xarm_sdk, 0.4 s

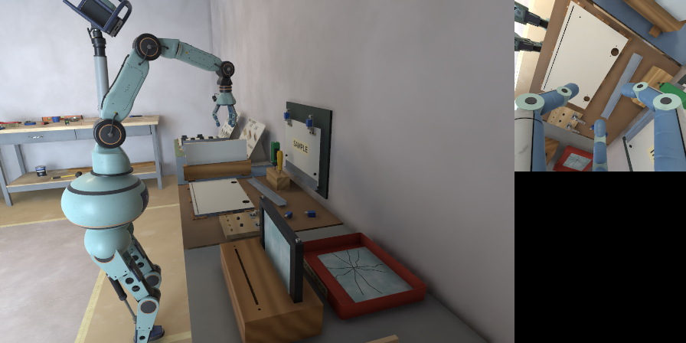R 500 119 1151, -1 1 -100, 100 0 -1, 66, tips 0 -42 147, 36 20 147, -35 20 146. Base. Camera 258 -1359 1374, 24 92 -30, 96 -26 -2
arm.set_servo_cartesian([500.0, 118.7, 1151.2, -179.4, -0.5, 90.2])
arm.set_gripper_position(395)
arm.move_thumb(0.0, -41.5, 146.6)
arm.move_index(35.7, 20.1, 146.6)
arm.move_middle(-35.4, 20.1, 146.5)
base.move(0.0, 0.0, 0.0)

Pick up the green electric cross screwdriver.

arm.set_servo_cartesian([568.8, 133.1, 1131.5, -186.0, -0.1, 90.2])
arm.set_gripper_position(399)
arm.move_thumb(0.0, -41.1, 146.5)
arm.move_index(35.8, 20.3, 146.1)
arm.move_middle(-35.5, 19.7, 146.8)
base.move(0.0, 0.2, 0.0)
